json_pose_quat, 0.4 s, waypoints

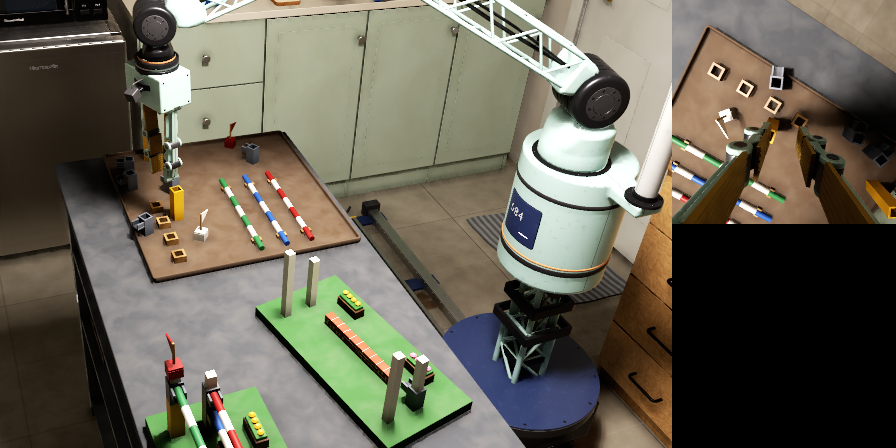R 1005 -210 139, -2 1 -100, 39 -92 -2, 38. Base. Camera 1380 1344 1122, -38 -72 -58, -91 41 9
{"arm": {"position": [1.005, -0.210, 0.139], "rotation": [0.008, -0.980, -0.201, 0.007], "gripper": 0.038}, "base": [0.000, 0.000, 0.000]}

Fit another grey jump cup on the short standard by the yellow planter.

{"arm": {"position": [1.053, -0.344, 0.087], "rotation": [0.001, -0.993, -0.116, -0.001]}}
